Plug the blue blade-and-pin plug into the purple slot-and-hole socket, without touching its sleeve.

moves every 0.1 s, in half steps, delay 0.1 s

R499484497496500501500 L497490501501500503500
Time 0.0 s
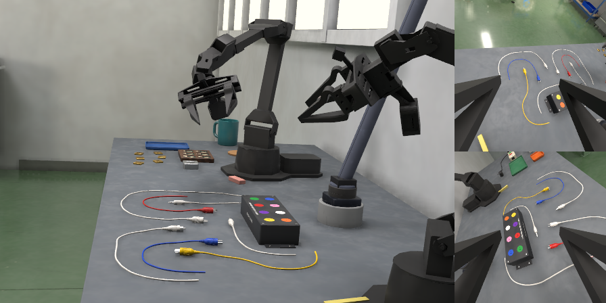C511 R495549590518556419407535504066 L532530483430562535521471593066

L497490503504498499500
L496492507508496494500
L489498513516488482500
L482504521525480468496
L476510528532472456500
L472520533535464446500
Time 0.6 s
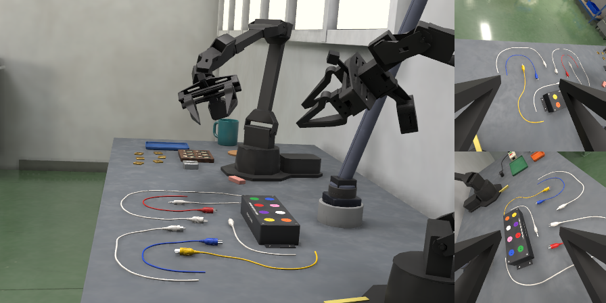C511 R495549590518556419407536504066 L531532484434566536512463592063

L468524538535458440500
L469526542534454436500
L468524544530450436500
L470524540527444437497
L468526540523442438500
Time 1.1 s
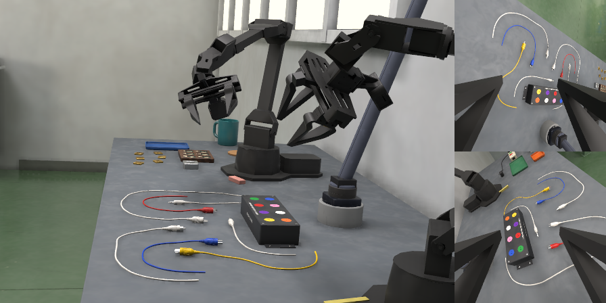C511 R495549590518556419407536504066 L526540490455582535465448577062

L468528540519440439496
L465528541516438440500
L464528543511436442500
L464528543506434445500
L465530541503432446497
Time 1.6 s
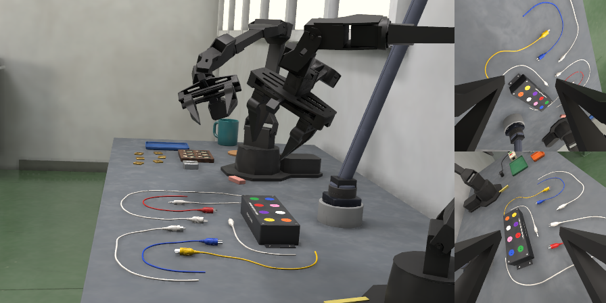C511 R495549590518556419407536504066 L520548497480593531416468544058

L465530541499430447500
L465532541496428450500
L464532543491428451500
L466532545488428454500
L466534544486428455500
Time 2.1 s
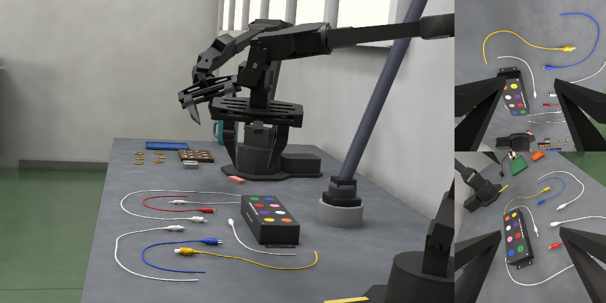C511 R495549590518556419407536504066 L513558504506597524401509489055

L466536544482428458497
L466538544477428461500
L466538545475428462500
L465540547472428463500
L466542545470428464497
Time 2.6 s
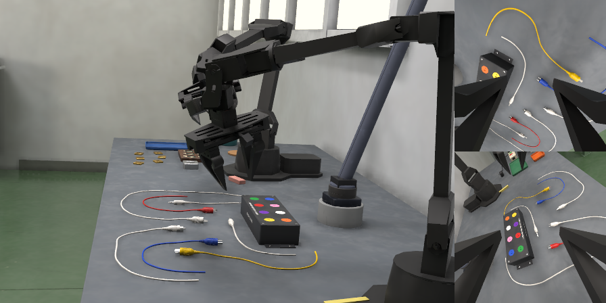C511 R495549590518556419407536504066 L508567510524596517424529442052

L464548545467428468500
L464552543464428469500
L466554544463432473500
L467550542462436475500
L471544537467444480500
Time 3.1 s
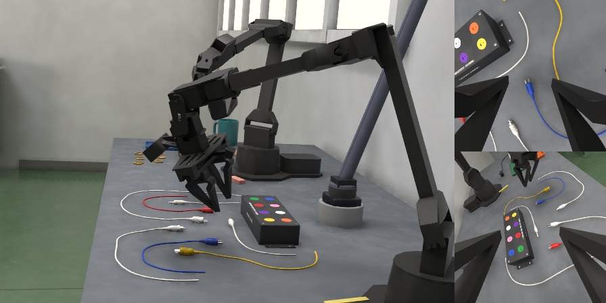C511 R495549590518556419407536504066 L502579517540591510472522407049

L475536532471454486496
L480524527478466490500
L483514524485476495500
L487502519
hold
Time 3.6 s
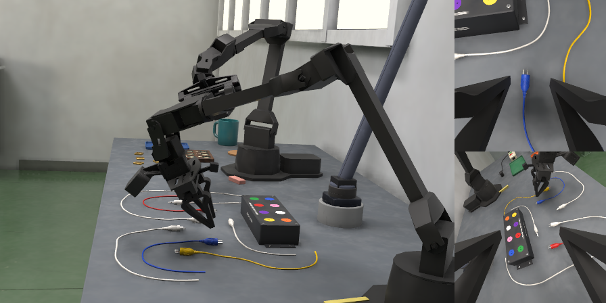C511 R495549590518556419407536504066 L498588522549587505506502400045

L494490513501498503500
L494486511
L495486509503498503496
L494492511503502503500
L494502513505506504496
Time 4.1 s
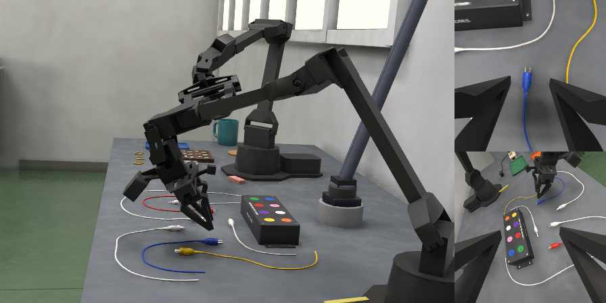C511 R495549590518556419407536504066 L497590522550586505508501400041

L496516513506510502500
L500524513506510500496
L502526511
L504526512504506501500
L507524511
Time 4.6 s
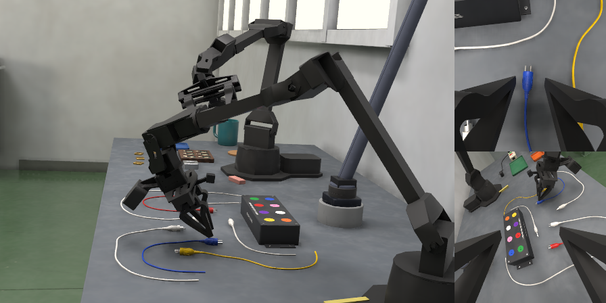C511 R495549590518556419407536504066 L497594523551586504505502400033

L509520510
L508512507
hold
hold
L503496505504502501467
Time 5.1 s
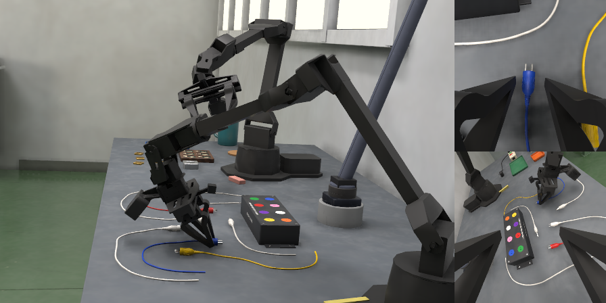C511 R495549590518556419407536504066 L498599523552586504504502400033

hold
hold
hold
hold
hold
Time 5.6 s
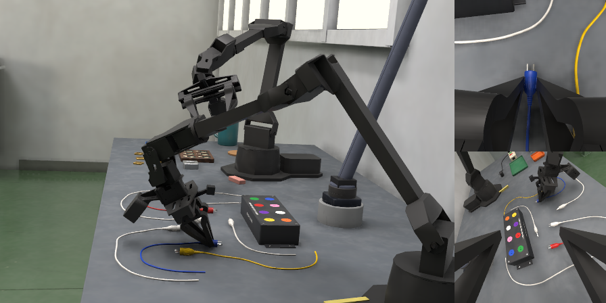C511 R495549590518556419407536504066 L498599521553585504505501400013

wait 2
L500472513508502507500
L496450505513504511500
L492426497521508513500
L488402492530514517500
L481384481541520522500
L477374473551526525500
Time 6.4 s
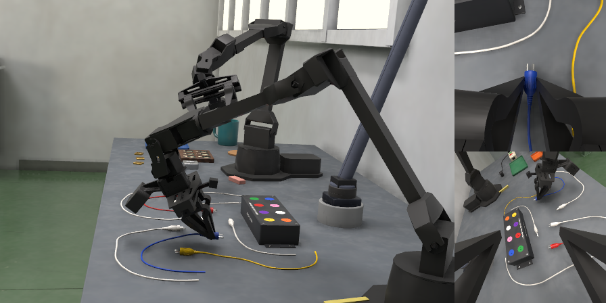C511 R495549590518556419407536504066 L499594522550586508500509400013

L477362469555530531500
L479356470557532538500
L483354469556532542500
L487358468554534548500
L487362468550534551500
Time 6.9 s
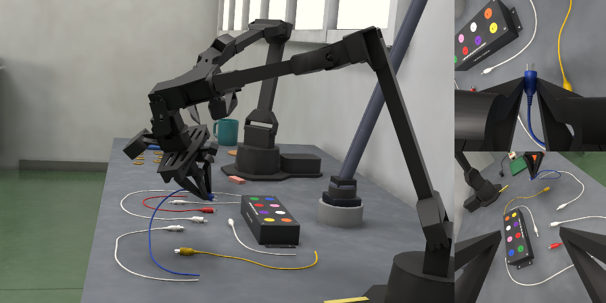C511 R495549590518556419407536504066 L495572516539588528474540412013

L489364471547534554500
L493370477543536555500
L503376484540538556500
L512392496537544553500
L520408511536548550500
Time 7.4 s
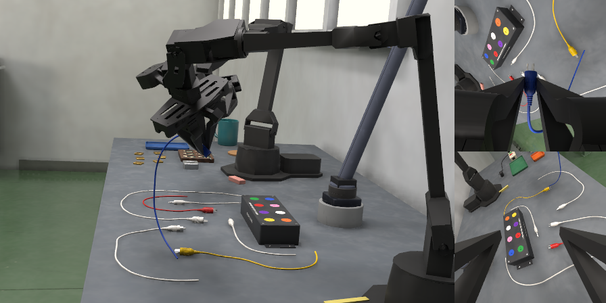C511 R495549590518556419407536504066 L493550511520585548438549438013

L528430530533552545500
L535448546533556541500
L544468563530560536500
L554484579530564531500
L561498588530566525500
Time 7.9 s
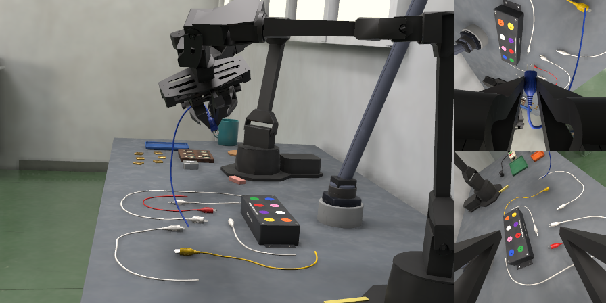C511 R495549590518556419407536504066 L498541517518578560409536481013

L564510591531566521500
L563530589532566517500
L560546584533564513500
L559558575533560509500
L557568568532554506500
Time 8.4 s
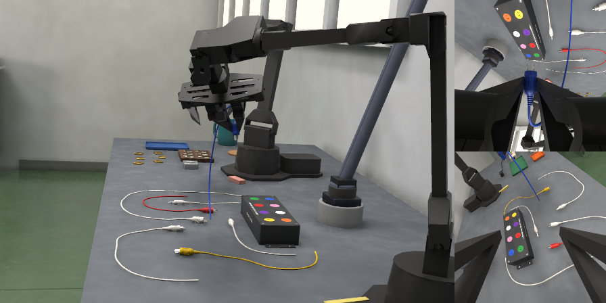C511 R495549590518556419407536504066 L509545532535570563406523527013

L555574561533548503500
L551580555534544501500
L547584549534540499500
L540586545532536498500
L535578541530530498500
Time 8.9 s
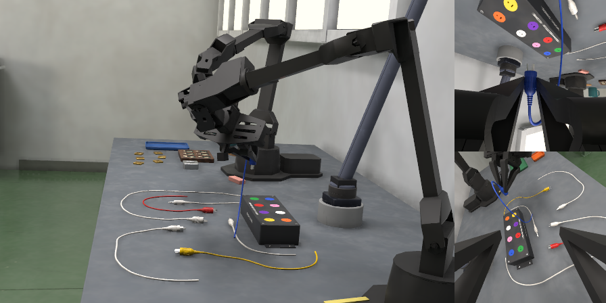C511 R495549590518556419407536504066 L519564544556556560423509563013

L530566537528524499500
L524546529522518499500
L518528521516512501500
hold
L508500509
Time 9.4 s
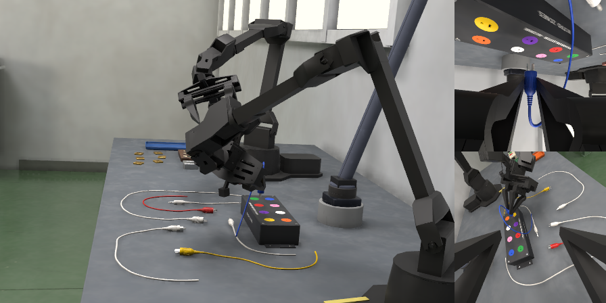C511 R495549590518556419407536504066 L524576549565547559433500574013

hold
hold
L505498510500504500500
L506502513498508499500
L507510517494512498500
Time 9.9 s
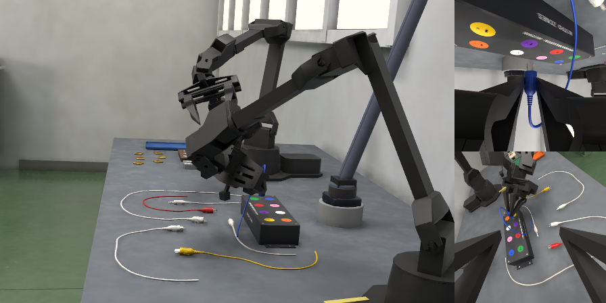C511 R495549590518556419407536504066 L524577549566547559433499575013

L506512519494514500500
L504514518
L501510515501508504500
L498502512
hold
